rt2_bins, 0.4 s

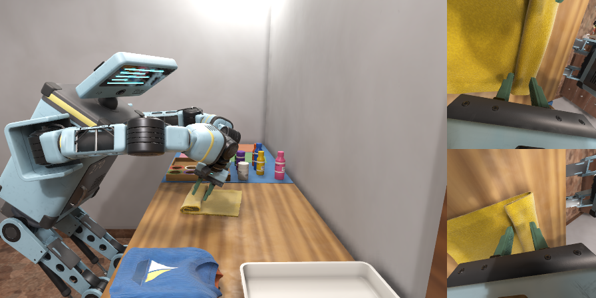R 504 -67 57, -42 12 -90, -90 1 43, 34. L 505 78 55, -43 -11 -90, -90 0 43, 34. Base. Camera 669 -1079 455, -8 97 -22, 100 9 2

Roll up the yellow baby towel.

0 116 128 139 128 73 128 161 116 128 139 127 71 128 161 128 128 128
